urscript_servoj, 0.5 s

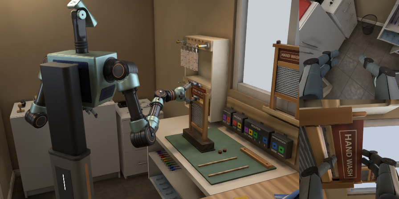R joints -13 20 130 -53 -58 61, 501 -438 338, 76 -65 1, -1 1 100, 57, tips 0 -37 145, 12 37 147, -12 37 146. L joints -24 16 132 0 -72 84, 419 307 113, 60 14 -79, -19 -93 -31, 49, tips 0 33 145, 12 -33 146, -12 -33 146. Torso joints 801. Base. Camera -1019 -1014 803, 82 49 -30, 50 -87 -3
servoj([-0.2331, 0.3546, 2.2747, -0.9186, -1.0130, 1.0668]) # right
rq_move(140) # right
set_thumb([0.000, -0.037, 0.145]) # right
set_index([0.012, 0.037, 0.147]) # right
set_middle([-0.012, 0.037, 0.146]) # right
servoj([-0.4192, 0.2819, 2.3026, -0.0011, -1.2552, 1.4729]) # left
rq_move(156) # left
set_thumb([0.000, 0.033, 0.145]) # left
set_index([0.012, -0.033, 0.146]) # left
set_middle([-0.012, -0.033, 0.146]) # left
set_torso([0.801])
set_base([0.000, 0.000, 0.0000])

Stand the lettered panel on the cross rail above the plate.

servoj([-0.2360, 0.3500, 2.2692, -0.9256, -1.0059, 1.0730]) # right
rq_move(123) # right
set_thumb([0.000, -0.042, 0.145]) # right
set_index([0.012, 0.042, 0.147]) # right
set_middle([-0.012, 0.042, 0.147]) # right
set_thumb([0.000, 0.034, 0.145]) # left
